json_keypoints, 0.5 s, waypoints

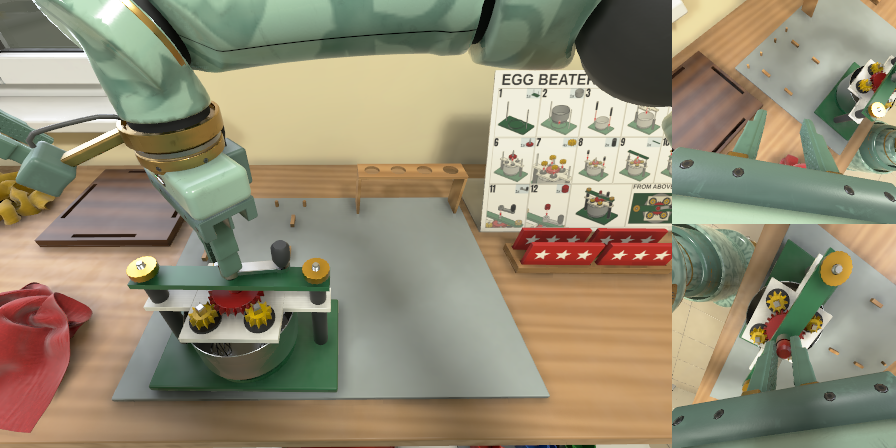R 415 118 1035, -1 -2 -100, 72 69 -2, 17. L 540 368 1090, 29 -53 -80, -87 -48 0, 42. Base. Head 0 42. Camera 194 1 1279, 74 0 -67, 0 -100 0
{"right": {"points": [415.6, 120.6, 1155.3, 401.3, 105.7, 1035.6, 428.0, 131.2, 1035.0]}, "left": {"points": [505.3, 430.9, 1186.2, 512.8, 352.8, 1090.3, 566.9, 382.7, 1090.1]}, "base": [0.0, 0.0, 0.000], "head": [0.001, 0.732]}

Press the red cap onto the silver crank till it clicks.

{"right": {"points": [415.9, 120.3, 1150.9, 407.5, 110.8, 1031.2, 421.9, 124.7, 1030.7]}, "left": {"points": [505.9, 431.2, 1186.4, 513.2, 353.3, 1090.2, 567.5, 383.0, 1090.2]}, "base": [0.0, 0.1, 0.000]}
